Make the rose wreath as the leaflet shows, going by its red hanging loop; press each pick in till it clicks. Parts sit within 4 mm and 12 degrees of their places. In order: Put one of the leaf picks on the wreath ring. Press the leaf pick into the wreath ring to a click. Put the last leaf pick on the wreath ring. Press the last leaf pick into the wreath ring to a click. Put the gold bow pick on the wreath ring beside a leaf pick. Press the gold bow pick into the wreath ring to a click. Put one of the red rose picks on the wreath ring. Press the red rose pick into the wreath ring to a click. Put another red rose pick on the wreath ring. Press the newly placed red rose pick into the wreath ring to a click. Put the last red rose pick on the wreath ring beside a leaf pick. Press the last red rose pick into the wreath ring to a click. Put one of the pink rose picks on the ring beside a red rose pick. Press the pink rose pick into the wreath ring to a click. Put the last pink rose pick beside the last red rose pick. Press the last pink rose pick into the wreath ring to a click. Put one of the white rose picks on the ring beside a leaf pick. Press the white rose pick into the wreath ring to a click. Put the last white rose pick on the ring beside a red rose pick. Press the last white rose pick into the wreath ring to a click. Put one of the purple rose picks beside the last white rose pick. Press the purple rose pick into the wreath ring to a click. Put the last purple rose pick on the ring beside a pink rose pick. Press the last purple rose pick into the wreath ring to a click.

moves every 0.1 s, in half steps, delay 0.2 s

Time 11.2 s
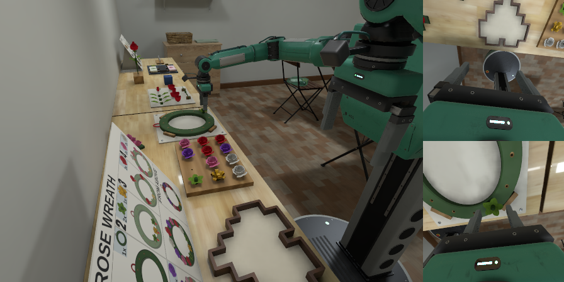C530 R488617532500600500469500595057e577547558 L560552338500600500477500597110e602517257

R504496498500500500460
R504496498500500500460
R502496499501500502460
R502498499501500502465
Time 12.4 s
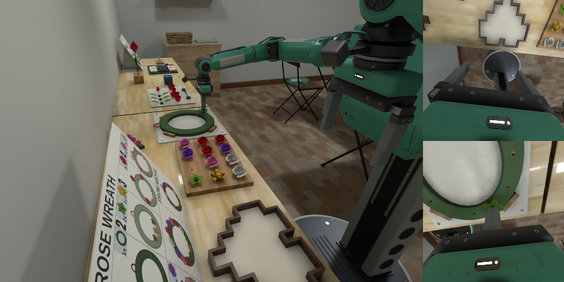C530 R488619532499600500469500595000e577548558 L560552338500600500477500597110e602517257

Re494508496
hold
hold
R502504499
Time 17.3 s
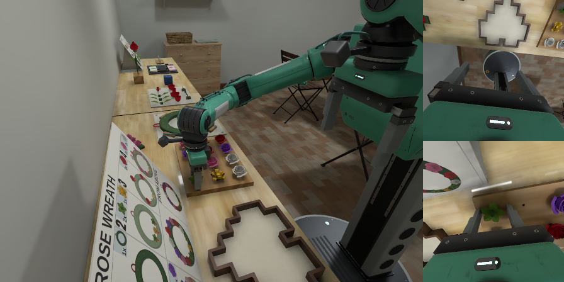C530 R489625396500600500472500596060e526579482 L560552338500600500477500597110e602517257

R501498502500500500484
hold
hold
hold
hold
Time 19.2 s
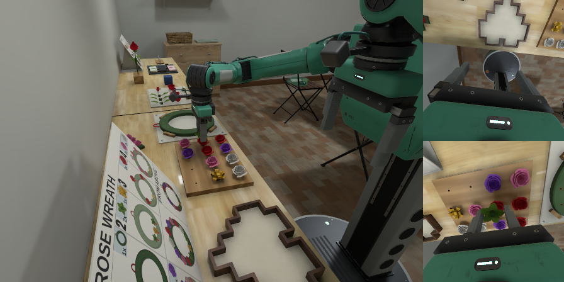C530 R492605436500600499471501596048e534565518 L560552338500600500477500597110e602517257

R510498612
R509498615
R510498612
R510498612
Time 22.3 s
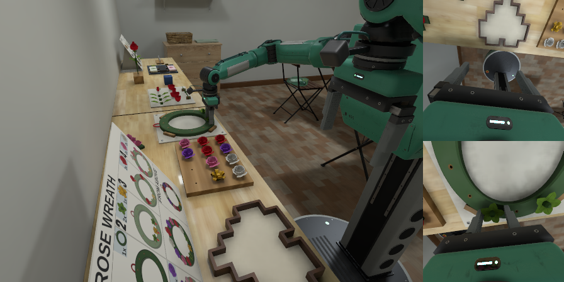C530 R497624505500600500469500595048e573551556 L560552338500600500477500597110e602517257

R502498499500500500509
hold
hold
R502494499
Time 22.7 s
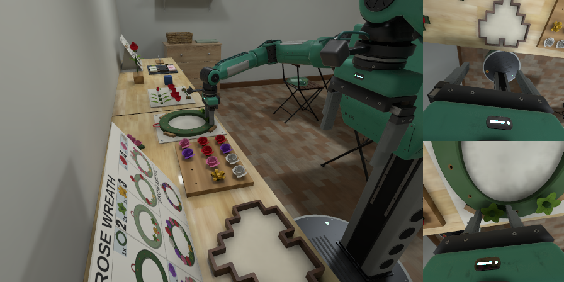C530 R497624505500600500469500595057e573551556 L560552338500600500477500597110e602517257

R502478499
R504462498
R503466497
R504482494
R502492495
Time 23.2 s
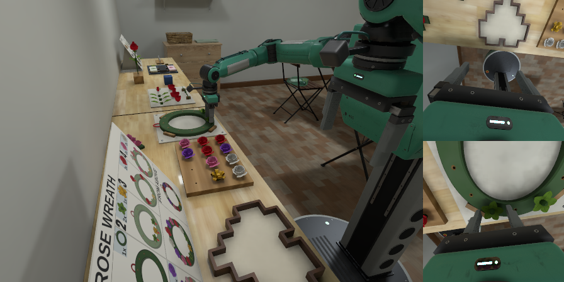C530 R497619505500600500469500595057e574550557 L560552338500600500477500597110e602517257

hold
hold
R502498499500498500460
R502498499500500500460
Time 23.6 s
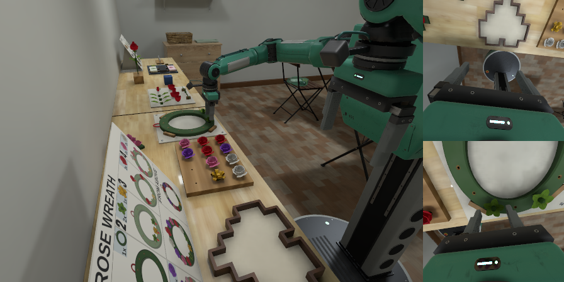C530 R497618505500600500469500595057e574550557 L560552338500600500477500597110e602517257

R502498499500500500460
R502498499500500500468
hold
hold
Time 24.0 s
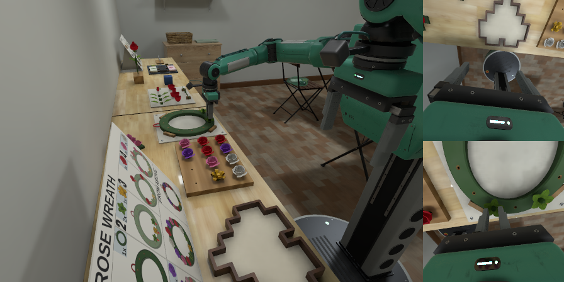C530 R497618505500600500469500595014e573550557 L560552338500600500477500597110e602517257

hold
R502506499
R502518499
R504524500
R504532500
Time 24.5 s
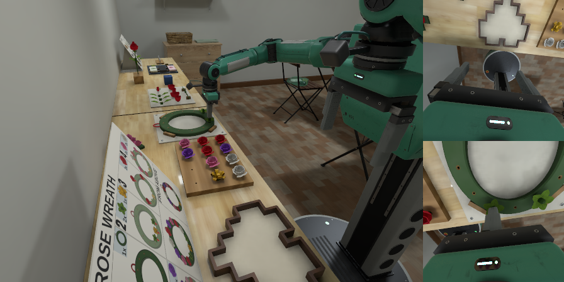C530 R497618505500600500469500595000e573550557 L560552338500600500477500597110e602517257

R504534500
hold
hold
hold
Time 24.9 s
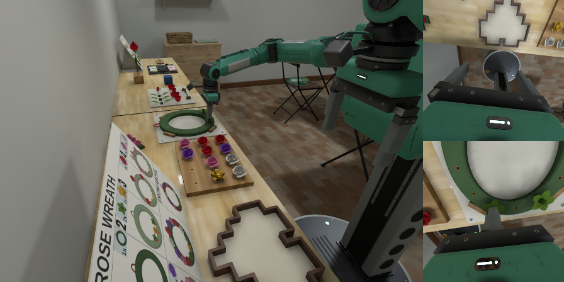C530 R497619505499600500469499595000e573550556 L561552337500600500477500597110e602517257

R504506500
R505478497499502498540
R505446482499512498540
R508422461500524500540
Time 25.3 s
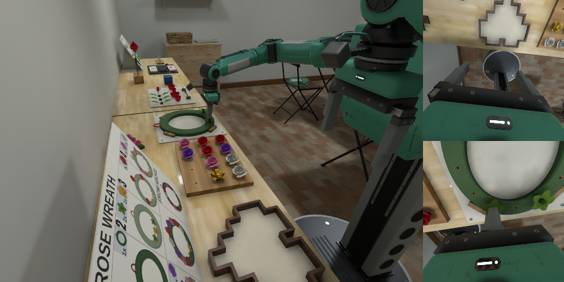C530 R497618504500600500469500595005e573550556 L560553338501600500477500597110e602517257

R513444428500532500531e467506482
R513476404500534500500e451520470
R510498392500534500500
R511502389500534500500
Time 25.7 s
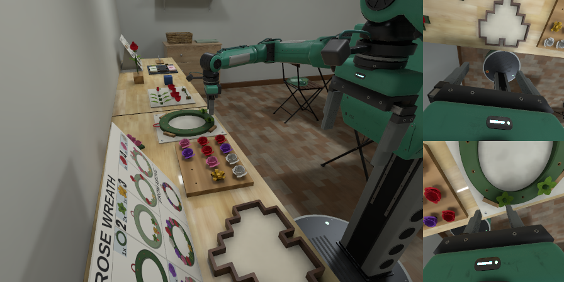C530 R498607491500600500490500600058e568551553 L560552338500600500477500597110e602517257

R513502390498534501500
R514500392498534501500
R512500393500534500500
R513502390500534500500
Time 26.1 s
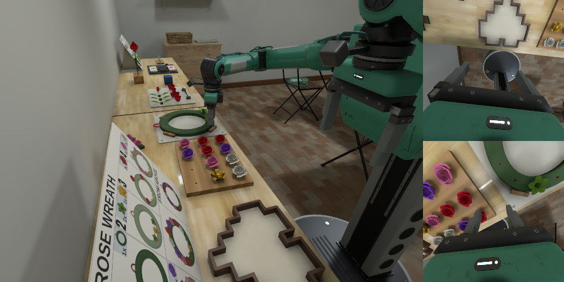C530 R500607467500600500516500599058e555560543 L560552338500600500477500597110e602517257

R513504390500534500500
R514502392500534500500e443532420
R512502393498534501500e446526417
R512502393498534501500
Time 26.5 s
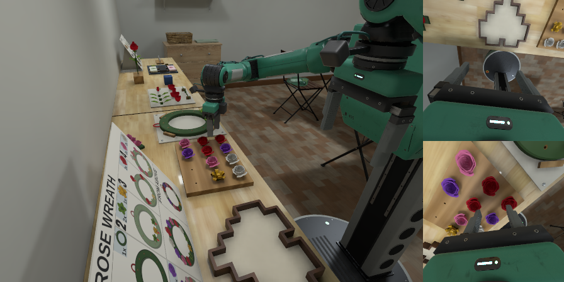C530 R503608444500600501541499591058e542568527 L560552338500600500477500597110e602517257

R512502393500534500500e451518408
R512502393500534500500e452500410
R512500393498534501500e457496412
R514502397498534501500e460488413
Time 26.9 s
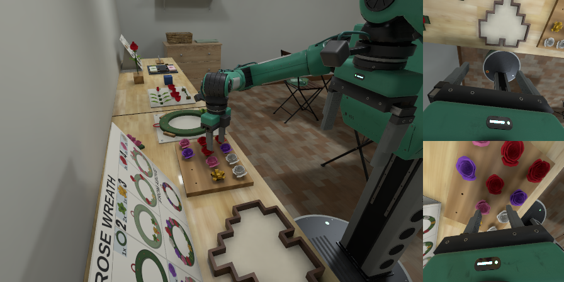C530 R505609423500600501560499580058e534572512 L560552338500600500477500597110e602517257

R512502415498526501500e470490426
R508498441498518501500e484498446
R505498469
hold
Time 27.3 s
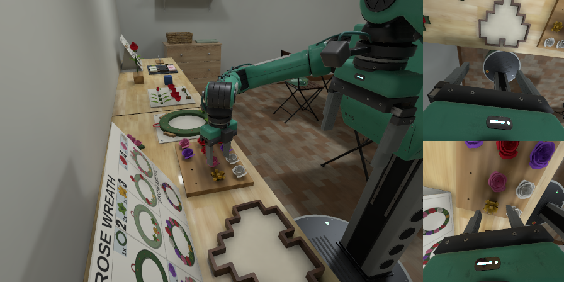C530 R507609402500600501577500564058e525570492 L560552337500600500477500597110e602517257

hold
R502500504500500500500
R501504502
R499528503
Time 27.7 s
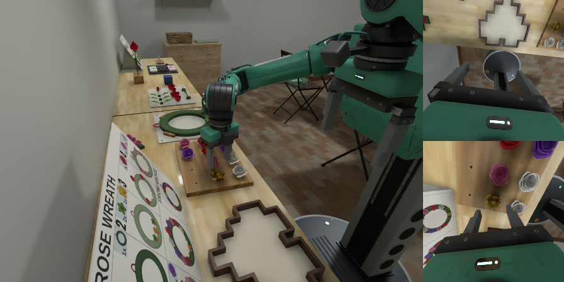C530 R507609401500600500578500563058e525570491 L560552338500600500477500597110e602517257

R500554504
R501562506
R500554504
R501536502
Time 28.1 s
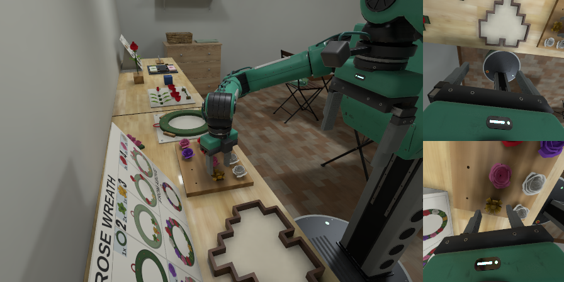C530 R507619401500600501578500563058e526574491 L560552338500600500477500597110e602517257

R502520499
R503508501
hold
R501498502
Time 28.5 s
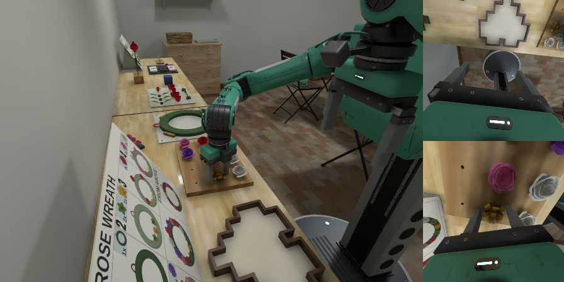C530 R507625401500600500578500563058e528577492 L560552338500600500477500597110e602517257

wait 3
R501498502
hold
hold
R501498502
R501498502500500500482
hold
hold
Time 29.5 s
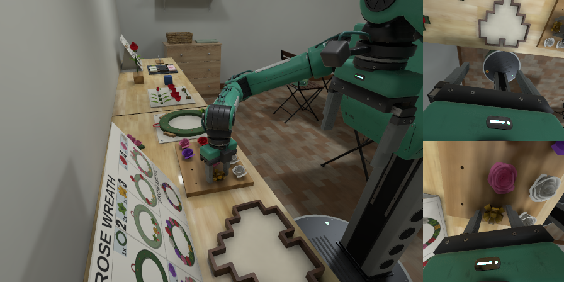C530 R507625401500600500578500563058e528577492 L560552338500600500477500597110e602517257

hold
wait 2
R501472502
R500442504e487472501
R500418520e487460515
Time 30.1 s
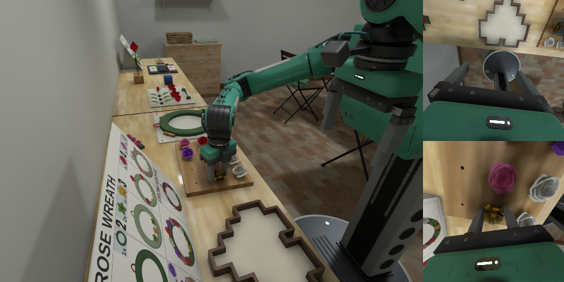C530 R507624401500600501578499563045e527576492 L560552338500600500477500597110e602517257

R499412540e493460532
R495430571e507468558
R494458596e521476578
R491480610e533482590
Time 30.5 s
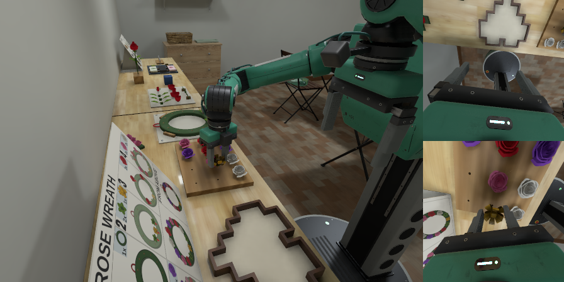C530 R506607407500600500578500563045e526568499 L560552337500600500477500597110e602517257

R492494612500498500500e542482595
R492498612
R492498612
R490498612
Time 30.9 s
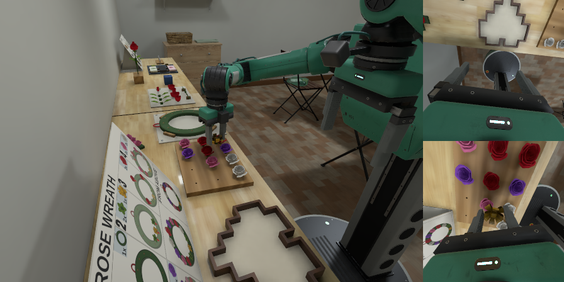C530 R504604430500600500577500564045e535564520 L560552338500600500477500597110e602517257

R490500612
R491498610
R491498610
R492498612500498500500
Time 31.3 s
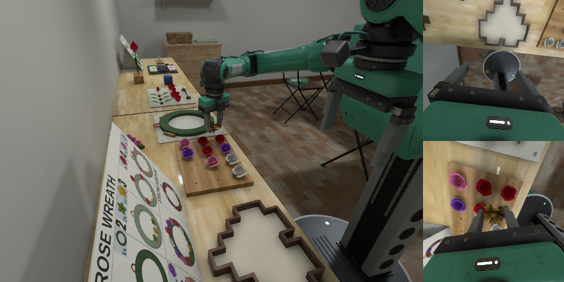C530 R502604452500600500577500564045e545560534 L560552338500600500477500597110e602517257

R492498612
R491498610
R491498610503500501500
R492498612
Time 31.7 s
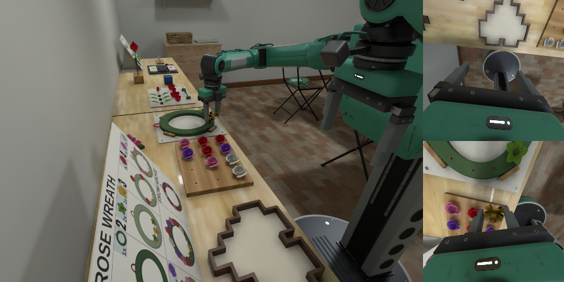C530 R500604476500600499576500564045e559554548 L560552338500600500477500597110e602517257

R491498610
R491498610
R491496605500498500500
R494496587
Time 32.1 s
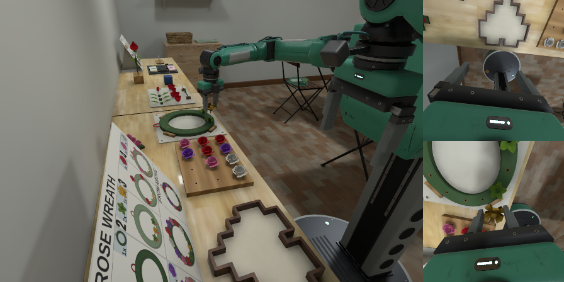C530 R497604503500600500576500565045e575545558 L560552338500600500477500597110e602517257

R496496563
R500498533
R502498510
hold
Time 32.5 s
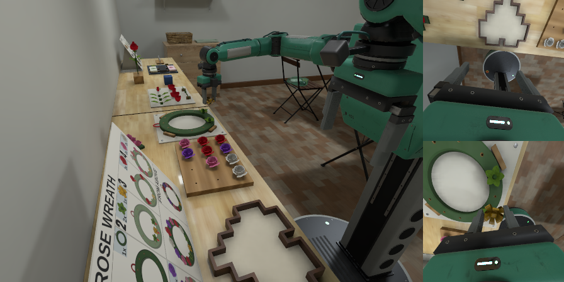C530 R496604519500600500576500565045e579542560 L560552338500600500477500597110e602517257

hold
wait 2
R502496495
hold
hold
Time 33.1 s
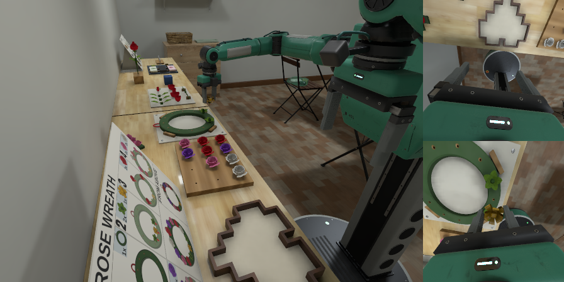C530 R496604520500600500576500565045e580542560 L560552338500600500477500597110e602517257

hold
R503534501
R503568501
R502568499
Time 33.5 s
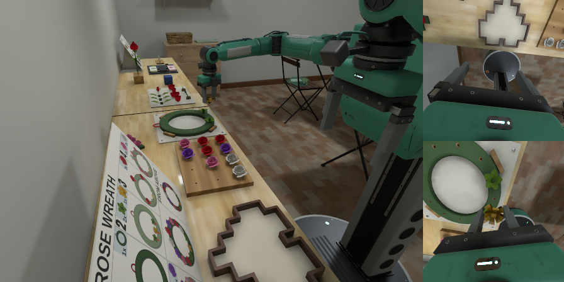C530 R496607520500600500576500565045e580542560 L560552338500600500477500597110e602517257

R502550499
R502534499
R502524499
R502518499
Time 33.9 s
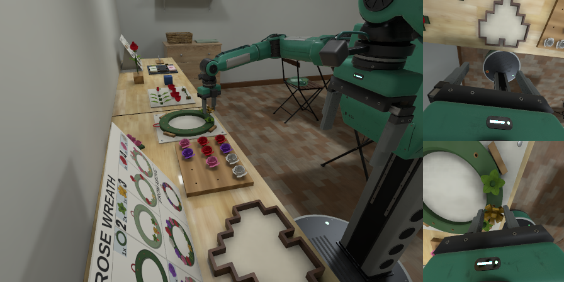C530 R496619520500600500576500565045e578545559 L560552338500600500477500597110e602517257

R502518499
R502510499
R504502498
Re496492500
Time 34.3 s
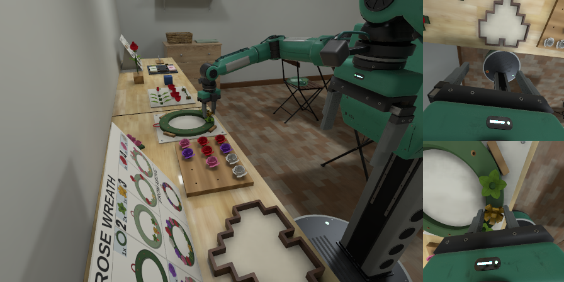C530 R496623520500600500576500565045e578546559 L560552338500600500477500597110e602517257

hold
hold
hold
R502498499500500500510
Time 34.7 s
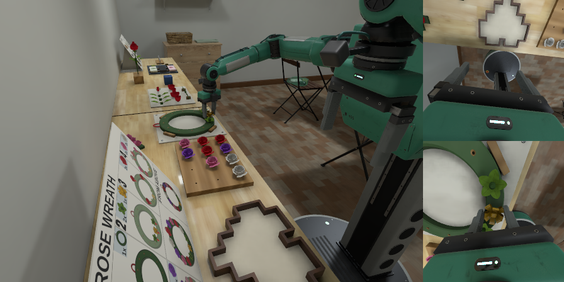C530 R496623520500600500576500565045e578545559 L560552338500600500477500597110e602517257

R502498499500500500509
hold
hold
R502494499
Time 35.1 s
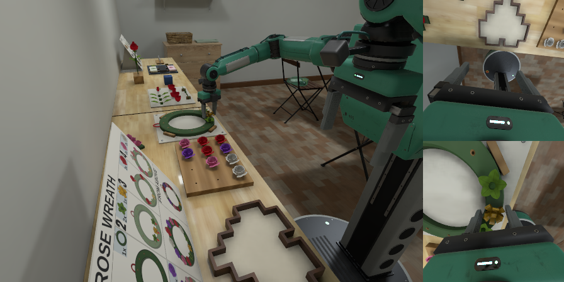C530 R496623520500600500576500565054e578545559 L560552338500600500477500597110e602517257

R502474499
R502458499
R504464498
R503480497
R503492497
